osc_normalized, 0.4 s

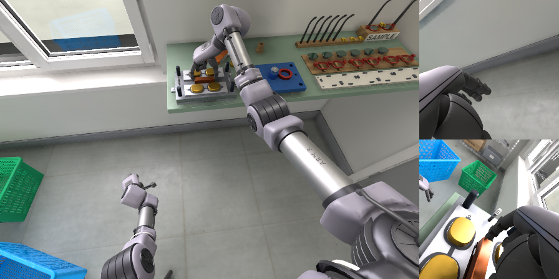R 677 -383 877, 0 0 -100, 61 79 0, 51, tips 15 2 125, 24 90 126, 5 45 63, -12 43 56, -28 40 50. L 616 80 479, 0 0 -100, -100 0 0, 96, tips 15 12 123, 26 -105 124, 5 -106 125, -16 -106 122, -40 -102 103. Base. Camera 212 -41 1384, 38 -31 -87, -62 -78 0

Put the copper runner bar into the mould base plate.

[-0.003, 0.003, -0.058, 0.000, 0.001, -0.013, 0.27, 0.000, 0.000, 0.000, 0.000, 0.000, 0.000, 0.000, 0.000, 0.000, 0.000, 0.000, 0.000, 0.000, 0.000, 0.000, 0.000, 0.000, 0.000, 0.000, 0.000, 0.000, -1.00, 0.000, 0.000, 0.000, 0.000, 0.000, 0.000, 0.000, 0.000, 0.000, 0.000, 0.000, 0.000, 0.000, 0.000, 0.000, 0.000, 0.000, 0.000]
